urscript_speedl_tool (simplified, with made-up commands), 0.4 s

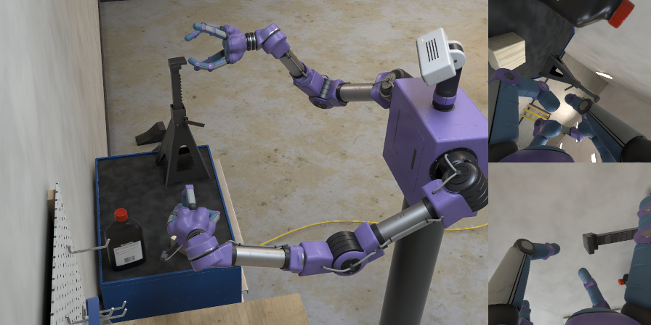R -173 996 1905, -98 5 -18, 17 57 -80, 60, tips 0 -39 179, 146 0 158, 0 40 179, -146 0 158. L -188 1283 1444, -31 22 93, -94 -20 -27, 15, tips 0 0 179, 34 0 132, 0 -34 132, -34 0 132. Camera 1508, 0 61 79, 100 0 0

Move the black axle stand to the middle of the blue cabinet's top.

right: speedl(in_tool([0.017, -0.022, -0.010, -0.33, 0.47, 0.40]), a=5)
right: rq_move(177)
right: set_thumb([0.000, 0.000, 0.000])
right: set_index([0.000, 0.000, 0.000])
right: set_middle([0.000, 0.000, 0.000])
right: set_ring([0.000, 0.000, 0.000])
left: speedl(in_tool([0.023, 0.021, 0.169, -0.01, -0.09, -0.37]), a=5)
left: rq_move(236)
left: set_thumb([0.000, 0.000, 0.000])
left: set_index([0.000, 0.000, 0.000])
left: set_middle([0.000, 0.000, 0.000])
left: set_ring([0.000, 0.000, 0.000])
